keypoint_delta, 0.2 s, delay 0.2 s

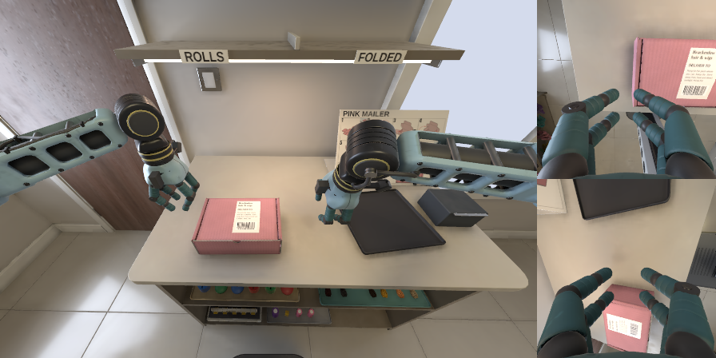R 150 353 294, 0 95 31, 1 31 -95, 36, tips 19 -26 131, 19 26 131, -19 26 131, -19 -26 131. L -226 348 309, 0 100 0, 100 0 2, 18, tips 19 17 131, 19 -17 131, -19 -17 131, -19 17 131. Base. Head 0 41. Camera 523, 0 66 75, 100 0 0

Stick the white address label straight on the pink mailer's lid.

done
